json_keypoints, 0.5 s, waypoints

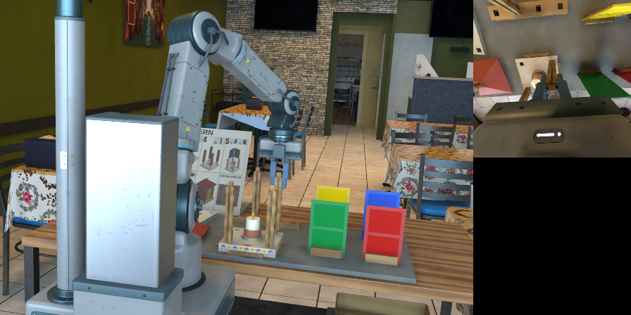R 461 -183 178, 0 0 -100, -2 -100 0, 20. Base. Camera -994 -339 504, 97 18 -17, 20 -98 5
{"arm": {"points": [461.7, -182.9, 297.9, 461.5, -163.2, 177.9, 460.8, -202.8, 177.9]}, "base": [0.0, 0.0, 0.000]}

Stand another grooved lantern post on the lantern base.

{"arm": {"points": [460.8, -182.4, 283.9, 460.6, -166.7, 163.9, 460.1, -198.4, 164.0]}}
